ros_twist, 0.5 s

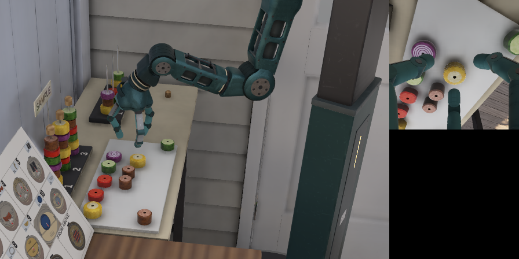R 369 241 83, 1 0 -100, -93 -36 0, 59, tips 0 -38 152, 32 19 152, -33 19 153. Base. Camera -451 1400 894, 42 -77 -48, -86 -51 6

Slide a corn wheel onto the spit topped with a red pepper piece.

twist: {linear: {x: -0.046, y: 0.035, z: -0.038}, angular: {x: -0.01, y: 0.00, z: 0.09}}
gripper: {position: 0.058}
thumb: {thumb_x: 0.000, thumb_y: 0.000, thumb_z: 0.000}
index: {index_x: 0.000, index_y: 0.000, index_z: 0.000}
middle: {middle_x: 0.000, middle_y: 0.000, middle_z: 0.000}
cmd_vel: {linear: {x: 0.000, y: 0.000}, angular: {z: 0.000}}
